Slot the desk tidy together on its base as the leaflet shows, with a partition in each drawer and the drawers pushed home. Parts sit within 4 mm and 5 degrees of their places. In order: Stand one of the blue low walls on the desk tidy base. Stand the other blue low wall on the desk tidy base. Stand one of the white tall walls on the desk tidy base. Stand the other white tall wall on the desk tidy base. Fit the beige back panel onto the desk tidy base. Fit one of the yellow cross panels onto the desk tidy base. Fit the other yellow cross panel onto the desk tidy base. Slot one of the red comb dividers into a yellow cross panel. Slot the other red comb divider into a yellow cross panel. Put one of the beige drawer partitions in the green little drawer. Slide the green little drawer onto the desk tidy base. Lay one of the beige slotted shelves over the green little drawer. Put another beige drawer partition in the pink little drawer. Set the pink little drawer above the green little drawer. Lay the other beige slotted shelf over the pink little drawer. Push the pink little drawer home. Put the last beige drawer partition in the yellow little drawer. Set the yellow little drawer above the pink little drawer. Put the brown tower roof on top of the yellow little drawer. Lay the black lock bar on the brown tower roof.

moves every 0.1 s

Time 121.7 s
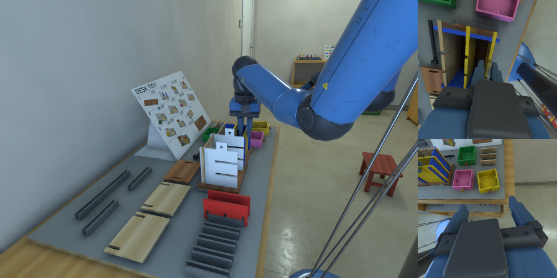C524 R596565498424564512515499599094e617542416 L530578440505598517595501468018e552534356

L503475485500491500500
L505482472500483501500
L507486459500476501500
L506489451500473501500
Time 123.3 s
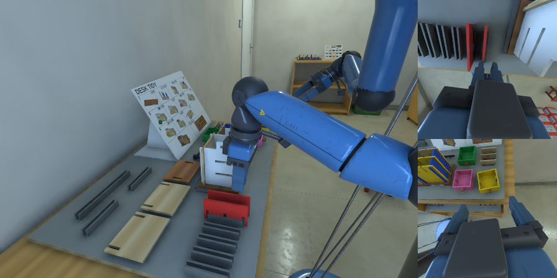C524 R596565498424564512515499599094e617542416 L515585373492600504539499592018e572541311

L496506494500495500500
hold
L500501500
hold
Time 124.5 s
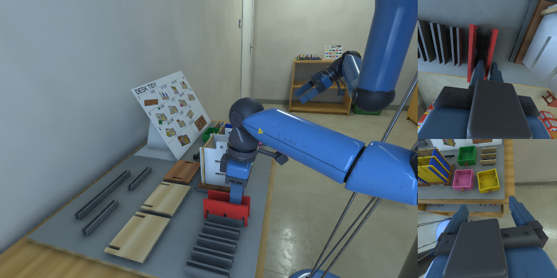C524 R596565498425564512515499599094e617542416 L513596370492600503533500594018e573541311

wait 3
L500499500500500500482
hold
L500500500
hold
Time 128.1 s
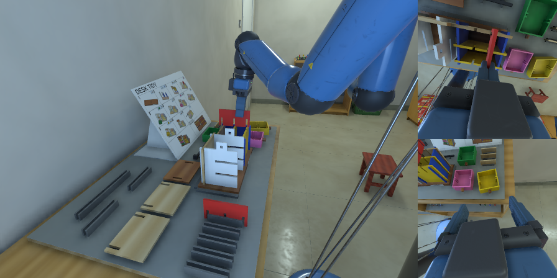C524 R596565498425564512515499599094e617542416 L526565446492600503532500595005e551526370

hold
hold
hold
L500500500
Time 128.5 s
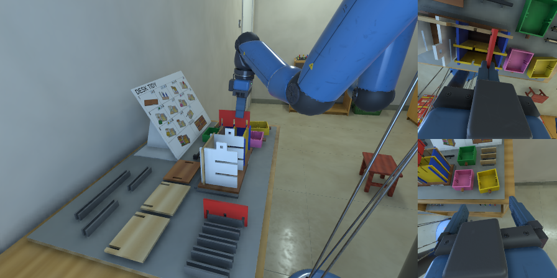C524 R596565498424564512515499599094e617542416 L526565446492600503532500595005e551526369

hold
hold
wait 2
L499502500
L499504500
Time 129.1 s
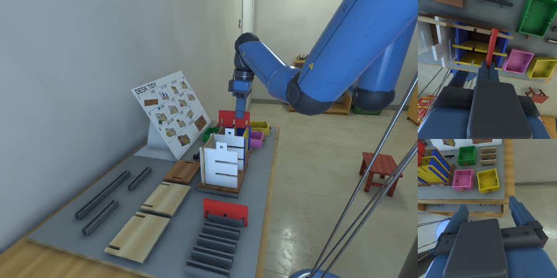C524 R596565498424564512515499599094e617542416 L525566446492600503532500595005e551526369

L500505500
L500506500
hold
L500501499
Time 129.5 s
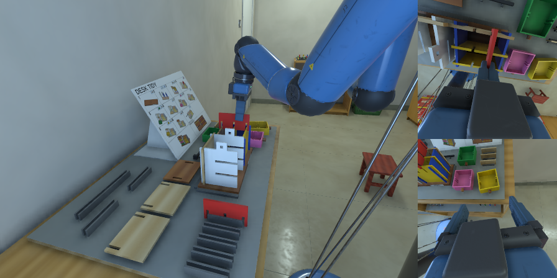C524 R596565498425564512515499599094e617542416 L525568446492600503532500595005e551526369

hold
hold
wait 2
L500506500
L501512500
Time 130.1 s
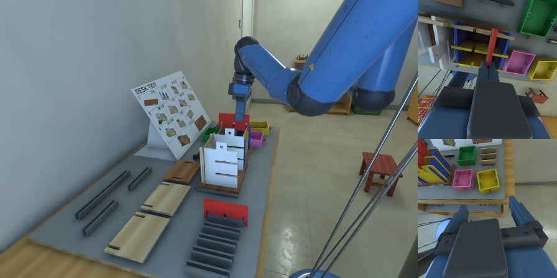C524 R596565498424564512515499599094e617542416 L525569446492600503532500595005e551527369

L501513500
L501511500
L501508499
L500505500
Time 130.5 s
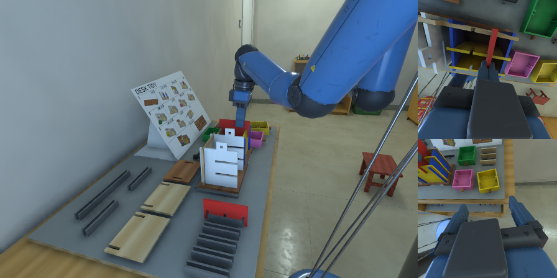C524 R596565498425564512515499599094e617542416 L526574446492600503532500595005e551527368

L499503500
L498501500
L497501501
L497502501
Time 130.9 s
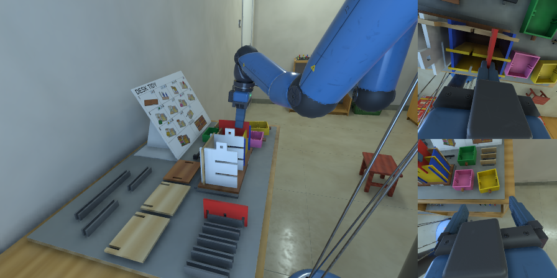C524 R596565498424564512515499599094e617542416 L525575446492600503532500595005e551527368

L499501500
L500501500
hold
hold
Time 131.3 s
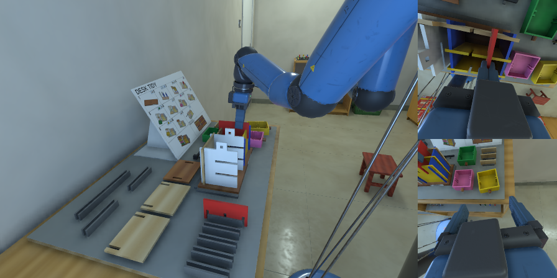C524 R596565498424564512515499599094e617542416 L525576446492600503532500595005e551527368

hold
L500509499
L500517499
L500516500
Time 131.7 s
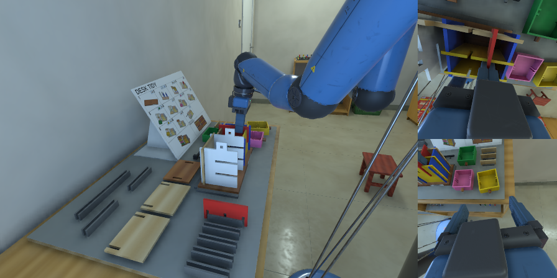C524 R596565498424564512515499599094e617542416 L525580446492600503532500595005e551527368

L501510500
L500505500
hold
hold
hold
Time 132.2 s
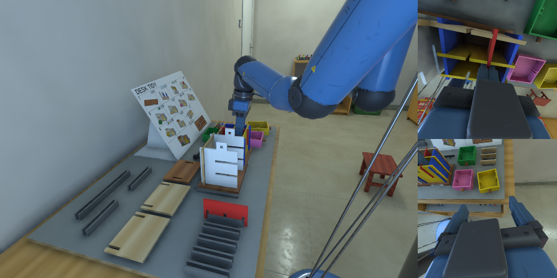C524 R596565498424564512515499599094e617542416 L525582446492600503532500595005e551527367

L500501499500500500513
hold
hold
hold
hold
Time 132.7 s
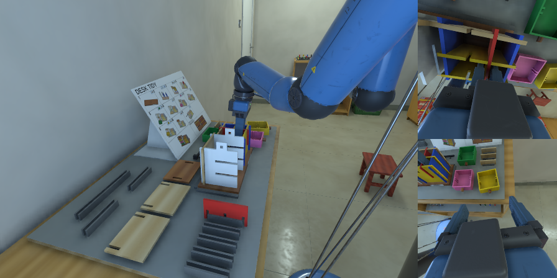C524 R596565498424564512515499599094e617542416 L525582446492600503532500595018e551528367

hold
L500492501
L500478501
L503474496
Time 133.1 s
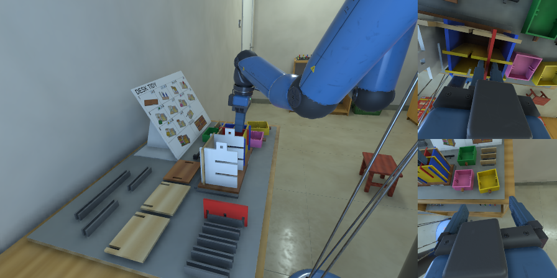C524 R596565498425564512515499599094e617542416 L525578446492600503532500595018e551527368

L506480489
L511487478501499501500
L517491465502499502500
L519495455502500502500
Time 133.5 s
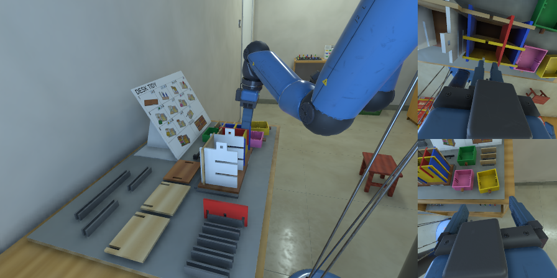C524 R596565498424564512515499599094e617542416 L531571434490599506531498595018e555533358

L517498451502500502500
L512501449502499502500
L505503449502499502500
L497506450502500501500
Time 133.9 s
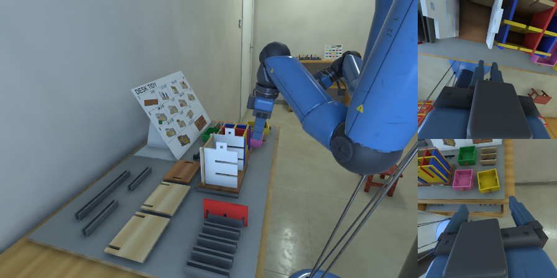C524 R596565498424564512515499599094e617542416 L534571414487599509531495595018e560540336

L490509450
L484511451
L479511454499500500500
L477513456498501499500
